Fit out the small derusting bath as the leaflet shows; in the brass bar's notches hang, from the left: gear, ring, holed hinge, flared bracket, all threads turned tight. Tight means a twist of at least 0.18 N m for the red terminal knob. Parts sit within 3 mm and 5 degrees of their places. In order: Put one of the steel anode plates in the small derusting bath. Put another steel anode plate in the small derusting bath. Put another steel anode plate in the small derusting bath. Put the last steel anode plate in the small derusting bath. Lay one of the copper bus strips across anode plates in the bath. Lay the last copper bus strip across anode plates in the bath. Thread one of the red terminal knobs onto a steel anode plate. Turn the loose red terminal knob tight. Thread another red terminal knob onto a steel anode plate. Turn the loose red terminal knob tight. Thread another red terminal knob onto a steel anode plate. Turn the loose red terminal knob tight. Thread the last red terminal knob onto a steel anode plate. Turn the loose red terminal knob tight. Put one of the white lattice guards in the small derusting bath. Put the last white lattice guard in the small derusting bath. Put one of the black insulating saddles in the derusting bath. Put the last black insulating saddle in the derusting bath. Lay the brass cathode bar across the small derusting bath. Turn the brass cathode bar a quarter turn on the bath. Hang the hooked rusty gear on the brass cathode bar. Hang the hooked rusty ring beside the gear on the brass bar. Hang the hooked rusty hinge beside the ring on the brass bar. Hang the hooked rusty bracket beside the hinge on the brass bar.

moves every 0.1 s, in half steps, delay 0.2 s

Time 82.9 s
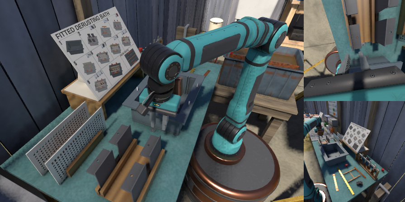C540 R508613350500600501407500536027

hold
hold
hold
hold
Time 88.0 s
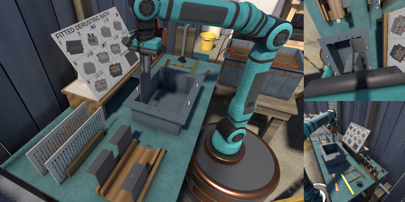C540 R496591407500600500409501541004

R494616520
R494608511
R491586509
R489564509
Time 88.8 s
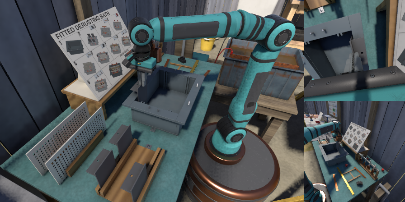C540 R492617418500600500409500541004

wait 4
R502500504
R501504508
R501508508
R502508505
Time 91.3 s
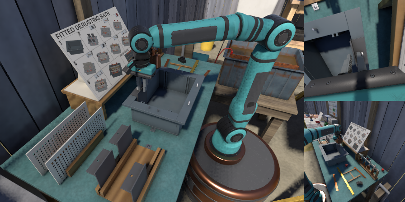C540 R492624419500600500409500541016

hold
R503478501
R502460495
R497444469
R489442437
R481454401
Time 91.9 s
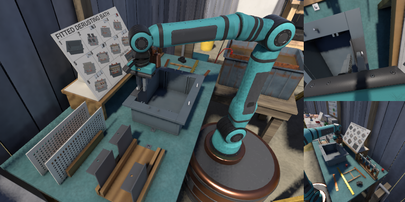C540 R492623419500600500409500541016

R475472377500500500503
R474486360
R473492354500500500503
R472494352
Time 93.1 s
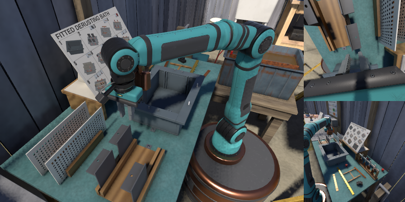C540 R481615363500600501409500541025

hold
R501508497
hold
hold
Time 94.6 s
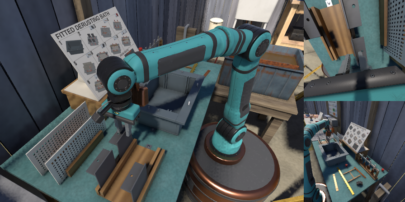C540 R479624355500600500409500541025

hold
hold
R503496501500500500475
hold
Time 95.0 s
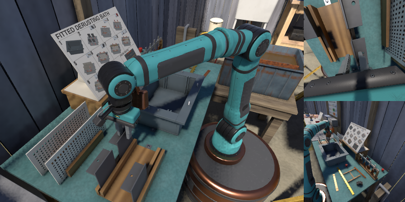C540 R479627355500600500409500541025

hold
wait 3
R503476501
R503450501
R503408501
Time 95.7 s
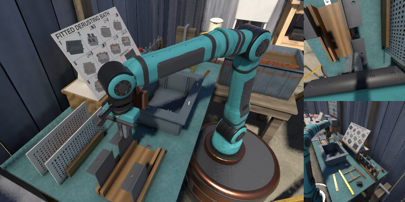C540 R479627355500600500409500541004

R506374504
R509350516
R513346534
R523364566
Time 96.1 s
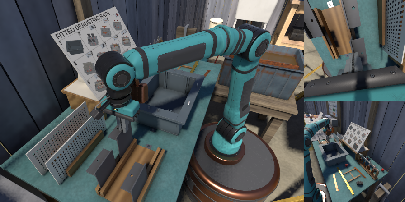C540 R479617355501600500409500541004

R533392597
R542428626
R549456642
R551476651
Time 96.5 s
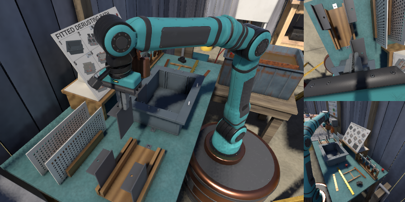C540 R481597363501600500409500541004

R552486654
R552490654
R553492656
R553492656
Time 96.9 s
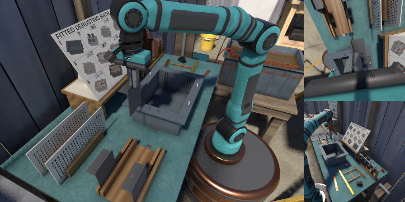C540 R488592384500600500409500541004

R553492656
R553492656
R554492653
R555492655
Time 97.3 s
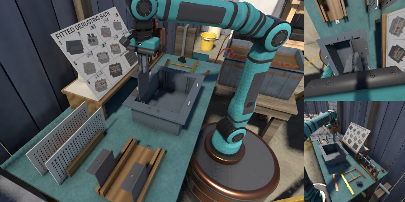C540 R496591408500600500409500541004

R552492654
R551502648
R546520635
R533560597
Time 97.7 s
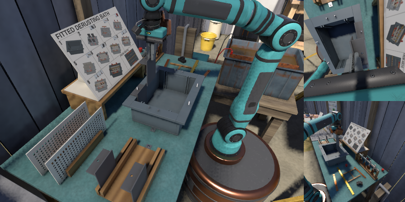C540 R503590431500600500409500541004

R518600560
R503622527
R497622512
R491600509
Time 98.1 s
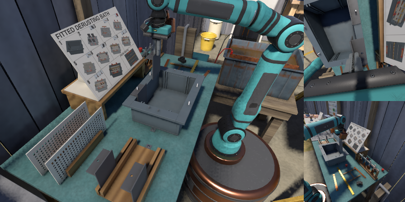C540 R508597448500600500409500541004

R488574508
R489544505
hold
hold
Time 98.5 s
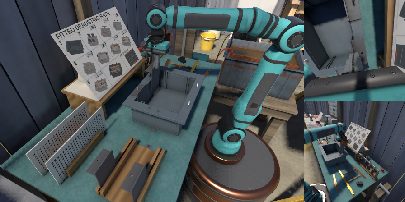C540 R507614450500600500409500541004

hold
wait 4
R503502501
R503510501
R503514501
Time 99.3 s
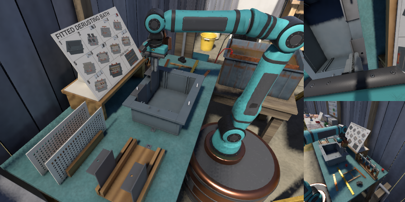C540 R506617450500600500409500541004

R503514501
R503510501
hold
hold
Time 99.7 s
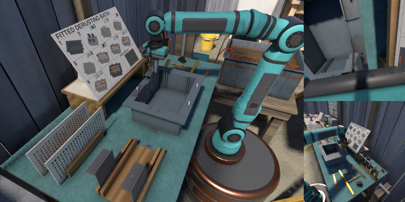C540 R506620450500600500409500541004

hold
hold
R502502499
R502510499
R502516499
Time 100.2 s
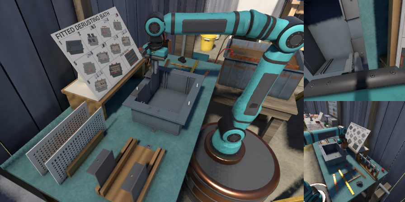C540 R506621450500600500409500541004

R503518501
R503512501
hold
R504500498
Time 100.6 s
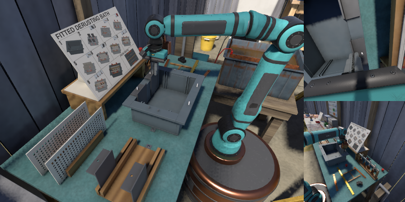C540 R506624450500600500409500541004

hold
hold
R502500499500498500512
hold
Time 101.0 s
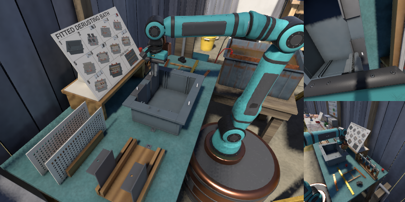C540 R506625450500600500409500541004

hold
R503498501500500500500
R503498501
hold
hold
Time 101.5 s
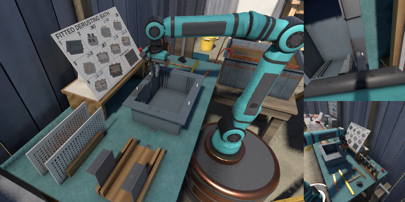C540 R506625450500600500409500540016

R502480499
R502460495
R499444468
R497442434
R493456396
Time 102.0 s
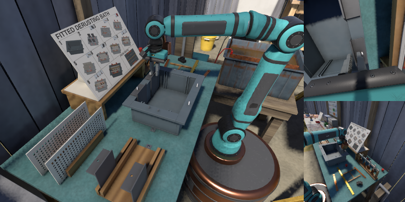C540 R506623450500600500409500541016

R490472371
R490486355
R489494349
R490496347
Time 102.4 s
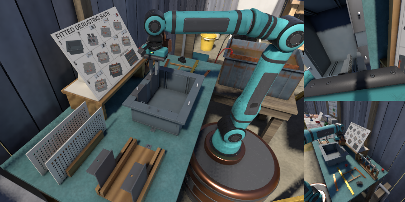C540 R505616438500600501409500541016

R489496345498500501503
R489496345
R488498346
R488496347
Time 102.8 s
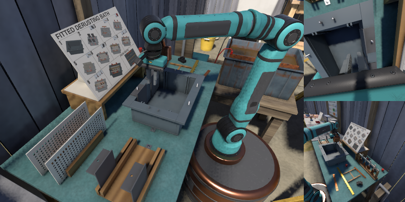C540 R503615416500600501409500541019

R488498347
R490496347
R490498347497500499503
R490496347
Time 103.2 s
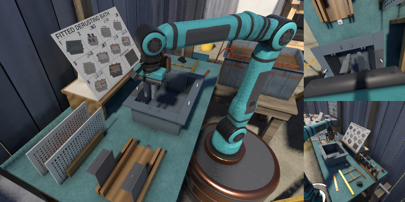C540 R501615393500600501409500541019

R490498347
R490498347498500501500
R489498345498500501503
R487498346
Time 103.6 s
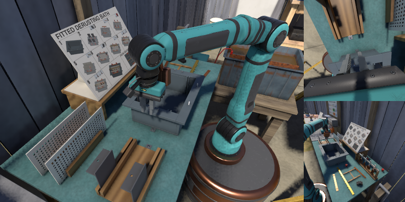C540 R499615370501600501409500541022

R487496346
R488496347
R491498348
R491502353
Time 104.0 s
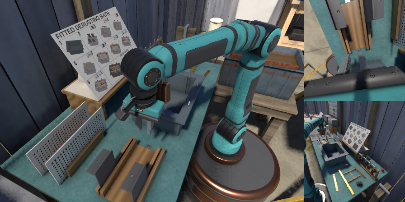C540 R497614346500600501409500541025

R492508361
R493524398
R497536435
R500532471
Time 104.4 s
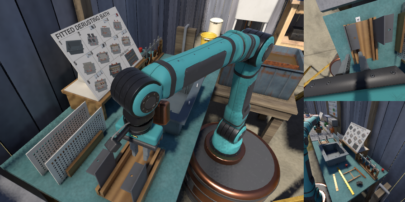C540 R495615324500600501409500541025

hold
R504506498
hold
hold
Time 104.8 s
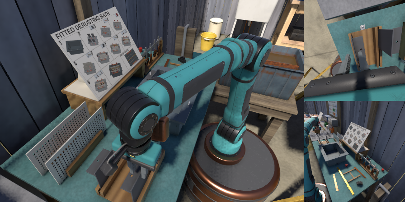C540 R494619316500600500409500541025

hold
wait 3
R503514501
R503528501500502500500
R503538501
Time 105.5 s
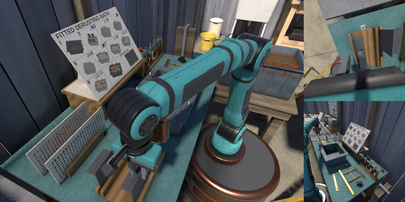C540 R494620316500600500409500541025

R503536501
R503524501
R503512501
hold
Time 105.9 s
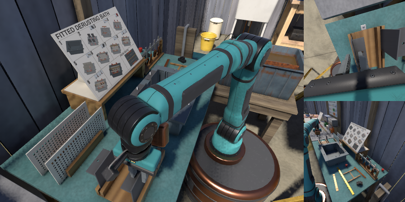C540 R494625316501600500409500542025

hold
hold
R503498501500500500475
hold
hold
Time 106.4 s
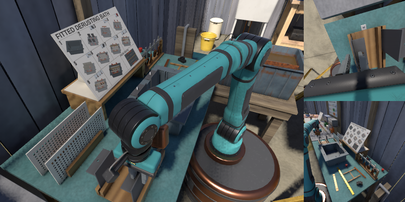C540 R494627316500600500409500542025

hold
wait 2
R503478501
R503454501
R503412501
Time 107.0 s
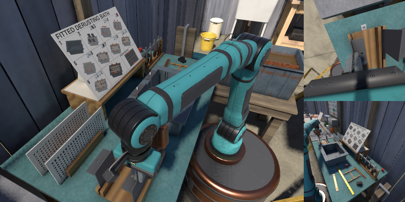C540 R494627316501600500409501541004

R506380504499496503500
R515366522499476503500
R525372546500450500500
R537402576500418500500
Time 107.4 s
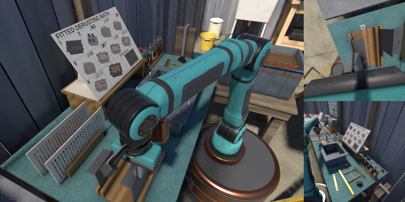C540 R494618316501600500409500541004

R547434598500396500500
R553460611500382500500
R559472615500376500500
R559476618500374500500
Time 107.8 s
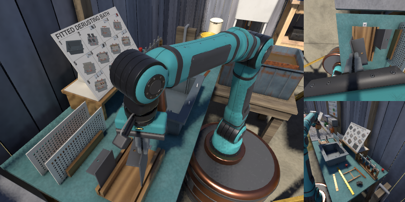C540 R498602325501600500400501509004

R559478618500372500500
R559476620499372502500
R558476619499372502500
R558476619499372501500
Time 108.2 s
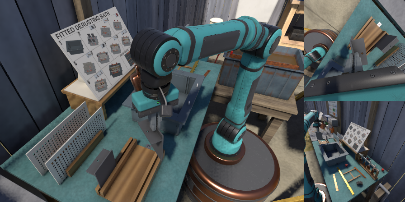C540 R506599342501600500415501447004

R558478618500372500500
R558478617500372500500
R558478617500372500500
R559476618500372500500
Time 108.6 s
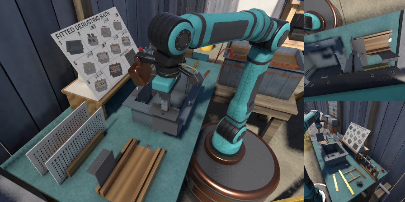C540 R515596360500600500467500406004

R558476620500372500500
R559478619500372500500
R557480617500374500500
R555496608500382500500
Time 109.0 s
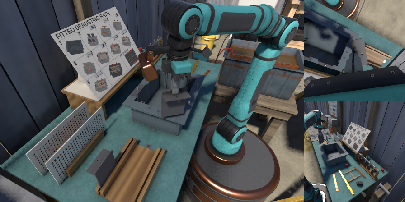C540 R523593378500600500533500405004

R548518594500396500500
R536560565500426500500
R524596537
R516614512
